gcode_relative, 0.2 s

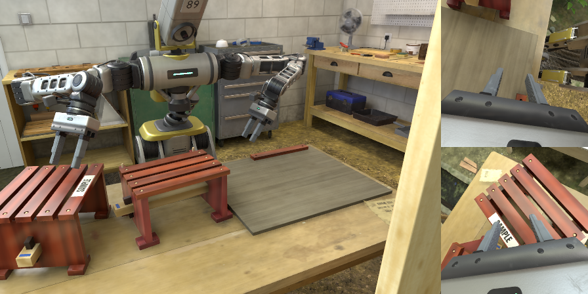R 456 -426 227, 40 -41 -82, -71 -71 0, 60. L 283 191 136, 3 -55 -84, -100 -5 -1, 47. Base. Camera 1318 -362 580, -85 36 -38, 39 92 -2

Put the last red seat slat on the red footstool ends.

T2 G91 G1 X-17.0 Y43.5 Z-13.0 A0.2 B0.0 C-0.9 S47.0
